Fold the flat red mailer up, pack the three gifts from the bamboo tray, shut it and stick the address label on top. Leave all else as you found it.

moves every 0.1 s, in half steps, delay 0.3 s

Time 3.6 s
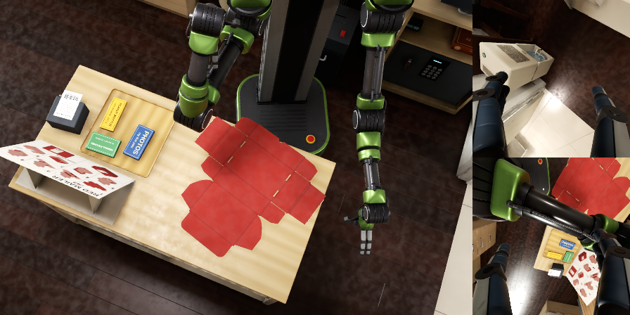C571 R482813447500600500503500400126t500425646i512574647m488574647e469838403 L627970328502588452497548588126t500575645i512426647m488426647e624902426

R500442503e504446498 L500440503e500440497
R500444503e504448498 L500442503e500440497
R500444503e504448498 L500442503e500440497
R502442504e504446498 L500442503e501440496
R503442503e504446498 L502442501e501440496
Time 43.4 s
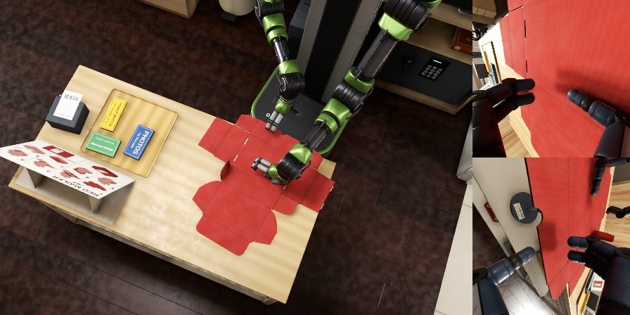C571 R538945431461564434468423445045t500469629i512530630m488530630e535893541 L526939386440572535562569463045t500532630i512470630m488470630e603882440

R496456489
R494442488
R490432481t500501500
R483430470 Lt500522504
R476436457
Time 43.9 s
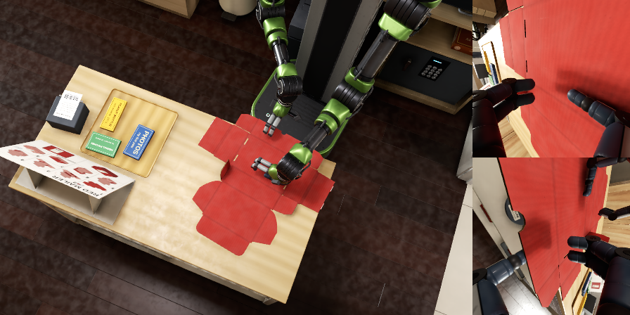C571 R536941426461564434468423444046t500467629i512530630m488530630e536894537 L526939386440572535562569463045t500532630i512470630m488470630e603882440

R469444443t500505499
R463458434t500506499
R461472427t500507499
R462492430t500508498
R463508434
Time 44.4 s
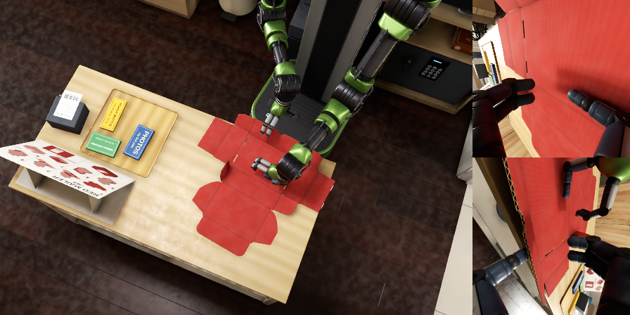C571 R532929420461564434468423444049t500464630i512530630m488530630e537894532 L525939386440572535562569463045t500532630i512470630m488470630e603882439

R469522443t500507498
R472528452t500506499 Lt500521503
R479532462
R484530472
R490522481t500501501 Lt500520503
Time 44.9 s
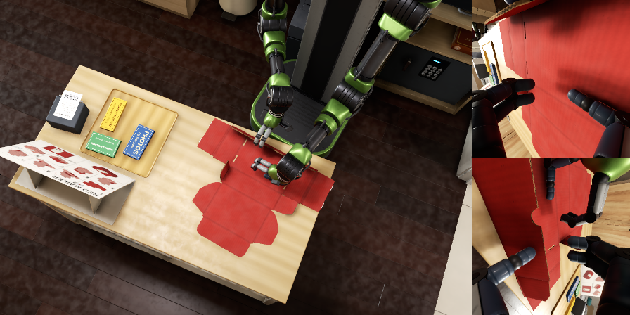C571 R526928409461564434468424444044t500469629i512530630m488530630e538893520 L525939386440572535562569463045t500532630i512470630m488470630e603882439

Rt500498502
Rt500497503
Rt500495503
Rt500494504 Lt500518503
Rt500493504 Lt500518504
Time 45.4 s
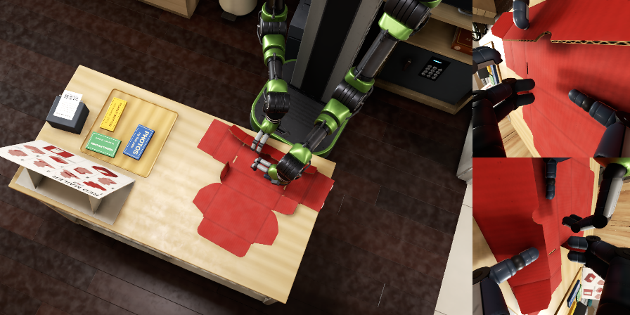C571 R523932405461565434467424444039t500474627i512530630m488530630e537893516 L525939386440572535561569462046t500533630i512470630m488470630e603882439

Rt500492505
Rt500491505 Lt500517504
R497508495t500491506
R504496508499498502500t500490506
R511484524499496502500t500490506 Lt500517504
R525486549t500490505 Lt500517504
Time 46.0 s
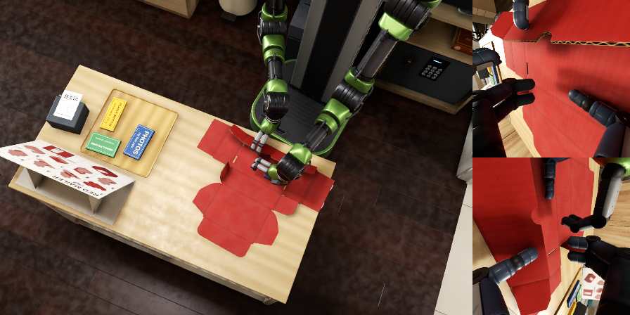C571 R523932404462565434467424444041t500473627i512530630m488530630e537893516 L525939386440572535561569462046t500533630i512470630m488470630e603882439

R530494568499496502500t500492503 Lt500517504
R505506579496494502500t500495500
R470516581492492504500t500498499
R440520580492490504500t500501498
R426522579489486504500t500505498
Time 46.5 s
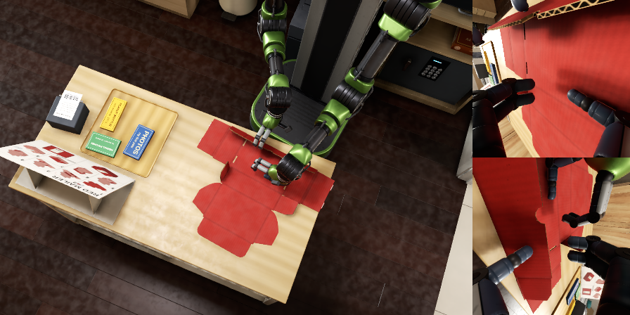C571 R526929410463565434469424443050t500463633i512530630m488530630e537893522 L525939386440572535562569463045t500531630i512470630m488470630e603882439

R417522580484480507500t500506497
R415520575480474509500t500505498 Lt500517503
R436514556482478509500
R462506534
Rt500501500
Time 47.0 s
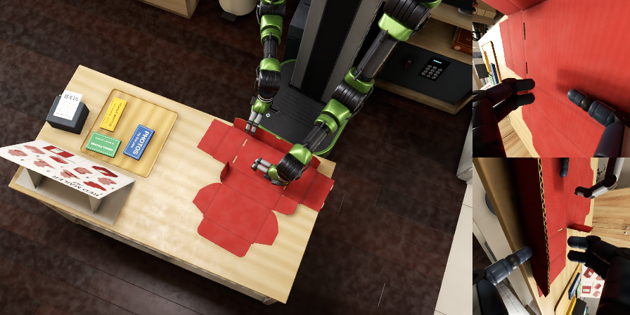C571 R516933425467560427474420446048t500465631i512530630m488530630e538893541 L525939386440572535562569463045t500532630i512470630m488470630e603882439

hold
hold
hold
R490500490500484500500
R481496479500468500500
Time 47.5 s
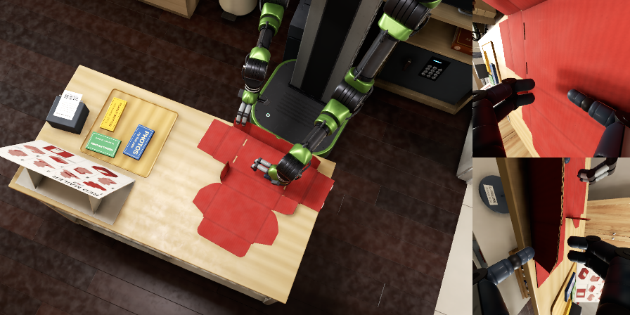C571 R508934432473553420483415450045t500468630i512530630m488530630e542892551 L525939386440572535562569463045t500532629i512470630m488470630e603882439

R475490464500450500500
R478484454500440500500
R487482446500434500500
R498480442500430500500
R511482439499426502500
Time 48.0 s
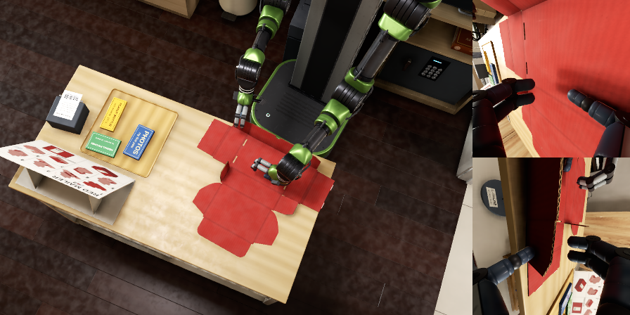C571 R506933429486553416491415448045t500468630i512530630m488530630e543892548 L525939386440572535562569463045t500532629i512470630m488470630e603882439

R522484441502424501500
R535490444503424503500
R546498450507422504500
R557506459509422505500t500502499
R562510471508422506500
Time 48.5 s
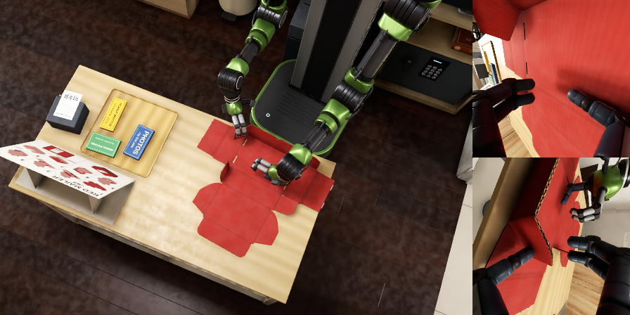C571 R507930418526553419517415450046t500468630i512530630m488530630e537894531 L525939386440572535562569463045t500532629i512470630m488470630e603882439

R565514483508422506500
R565518496506422508500
R558518508506424508500
R552518519505428507500t500500501 Lt500518504
R541516523503436505500t500499501
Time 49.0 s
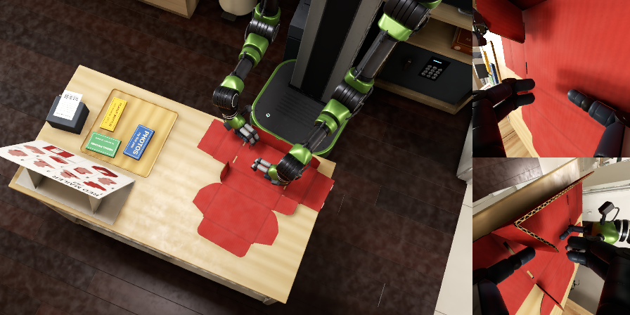C571 R519932412561558446543419462044t500469629i512530630m488530630e529892515 L525939386440572535562569463045t500532629i512470630m488470630e603882439

R534512525500446503500
R520508519500464500500
R511502509
R498484493496500489500
R488466477495514481500
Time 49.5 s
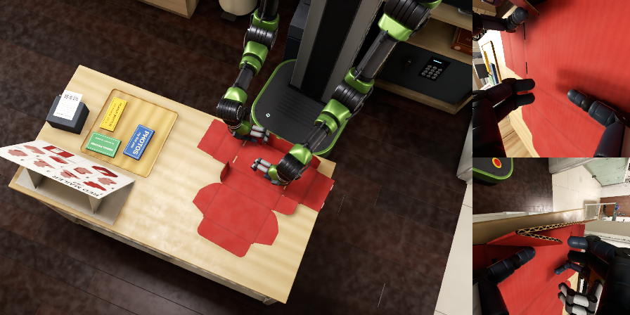C571 R528935416576562478559421483044t500469629i512530630m488530630e527890506 L525939386440572535562569463045t500532629i512470630m488470630e603882439

R472460464494526479500t500499500
R457464455496532486500 L508510506
R447472454498534493500 L524472509503498505500
R442476458500530497500 L548432511504494508500
R448480465500524500500 L587410514501494514500t500515503
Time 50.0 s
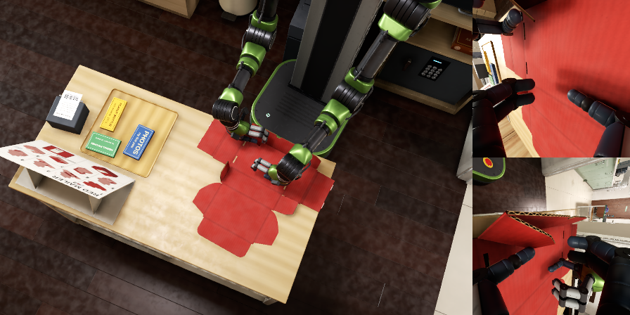C571 R527931413580554474552416484045t500468630i512530630m488530630e526889504 L525939386440572535562569463045t500532629i512470630m488470630e603882439

R460484473500518503500 L619406519500496518500t500501500
R486496476504512514500 L642416528499500523500t500490497
R510508475510508526500t500501500 L653428537499500523500t500487496
R530518473512504536500 L651444556504486521500
R541522469516502541500 L645462579510468519500t500494498
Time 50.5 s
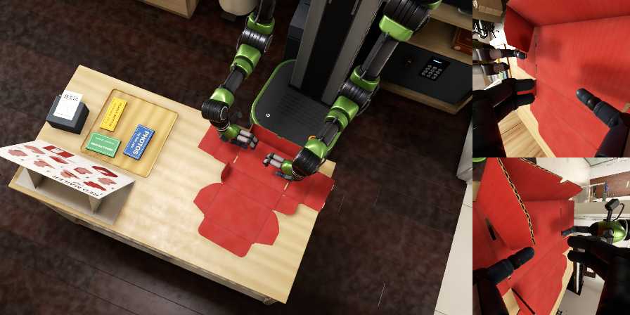C571 R517927405575553460547415475045t500468630i512530630m488530630e522888501 L538927388434568533558573465058t500544633i512470630m488470630e611887445

R558524467517500540500 L637480601517452517500
R573530464517500537500 L626498611520446514500
R582546469515502533500 L596544588517456511500
R580560472511502524500 L561584558511472506500
R558558483507502516500 L531584528505486504500
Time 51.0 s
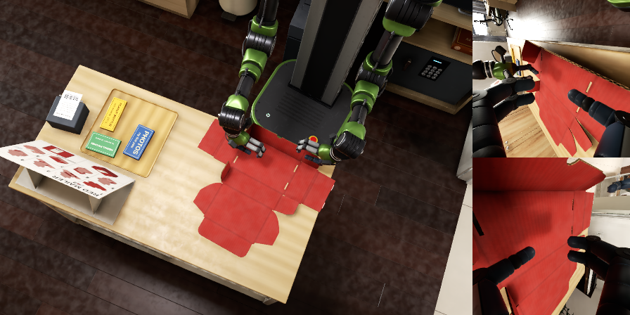C571 R521930400561570464562429467045t500469630i512530630m488530630e525886496 L563919398423558526553581474045t500532630i512470630m488470630e628893466

R532546490 L513556513
R513532497
R503520503
Rt500497501
Rt500496502
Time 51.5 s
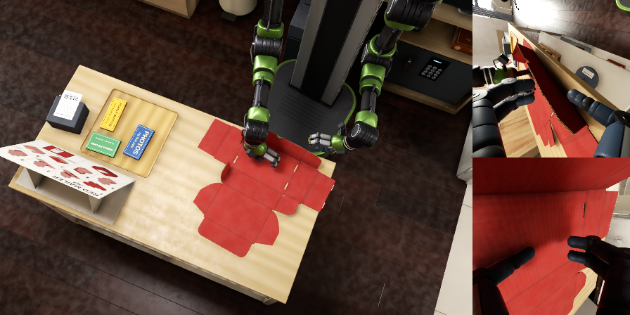C571 R534940395549582469572443462045t500469630i512530630m488530630e531884491 L576929409416553514552585491045t500532630i512470630m488470630e634893486

Rt500494503
Rt500493504
Rt500492504 L500500500
Rt500491504
Rt500491505
Rt500490505
Rt500489505
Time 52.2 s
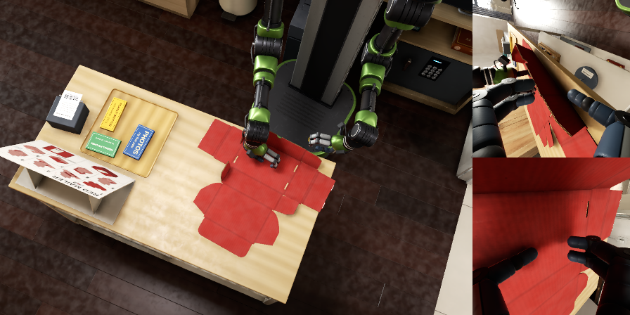C571 R534942395547583469573444462041t500473627i512530630m488530630e532884490 L576930409416553513552585491045t500532630i512470630m488470630e635893487

Rt500489505 L498500499
Rt500488505
hold
Rt500487505 L500498500
hold
Rt500486505
hold
Rt500485505 L500508482
L499522445
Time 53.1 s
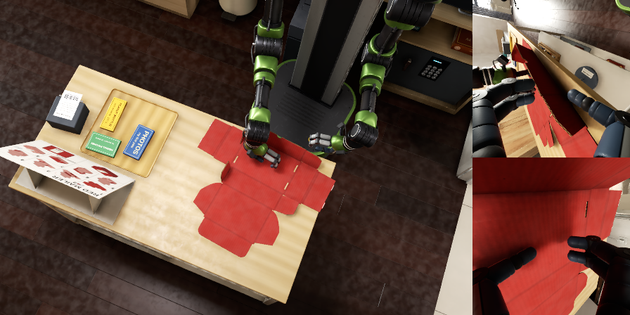C571 R534941394547583470573444462042t500471629i512530630m488530630e532884490 L576930409416553513552585491045t500532630i512470630m488470630e635893486

Rt500484505 L495526424500506500500
L493522427500514500500
Rt500484505 L488506441501520498500
L481492451501526498500
Rt500483505 L473480457500528500500
R502516504 L462476461498530499500
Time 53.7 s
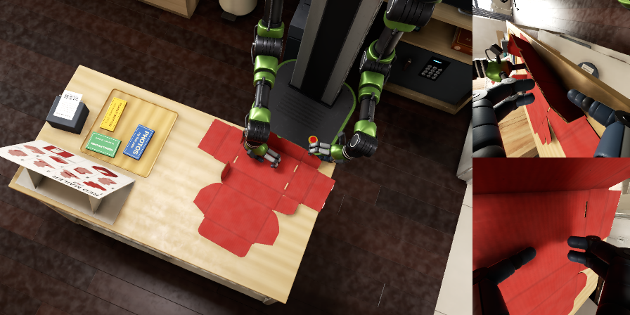C571 R534941394547583469573444462043t500470629i512530630m488530630e532884490 L575933401416553514552585490045t500532630i512470630m488470630e632894477

Rt500483505 L454476471498530499500
Rt500482505 L445478479498530499500
L441484490498530499500
L438492501498530496500
Rt500482505 L437500513495528493500
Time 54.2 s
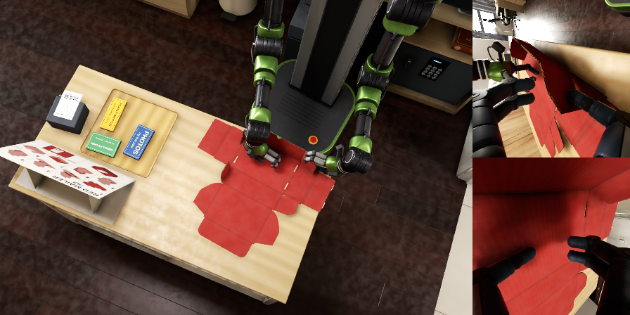C571 R534941394547583470573444461043t500470629i512530630m488530630e532884490 L571931393420553529550585482045t500532630i512470630m488470630e628893461

L440506523495528491500t500499500
Rt500481504 L447514534495528491500
L456518541494528492500
L468522546494526492500
Rt500481505 L478522546495526493500
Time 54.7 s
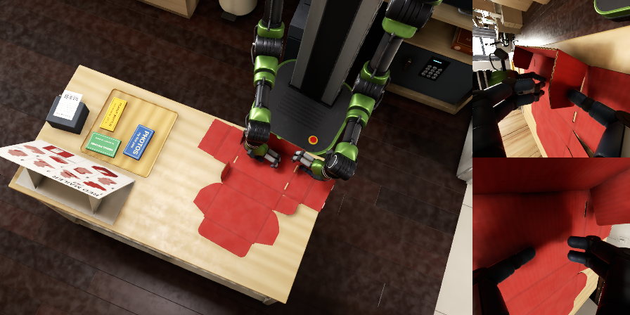C571 R534941394547583470573444461044t500469629i512530630m488530630e532884490 L559930392430556544547583470045t500532629i512470630m488470630e622891452

L489520542497522495500
L497516539497520497500
L502512530498514499500
hold
L502494501505498504500t500501500
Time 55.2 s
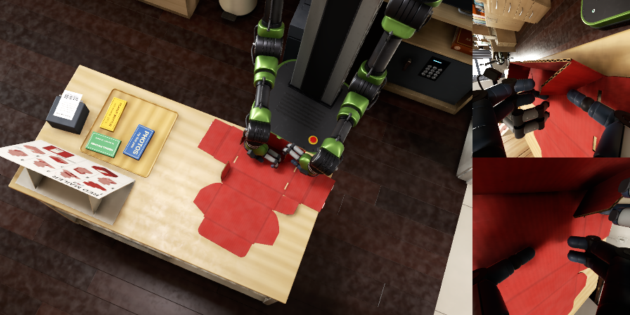C571 R535941394547583470573444461045t500469629i512530630m488530630e532884490 L553933401442561554545579458044t500531629i512470630m488470630e619891453

L502472481513486513500
L509462464515476517500
Rt500481505 L516464449511468514500
L527474445506464508500
L540484445503462503500
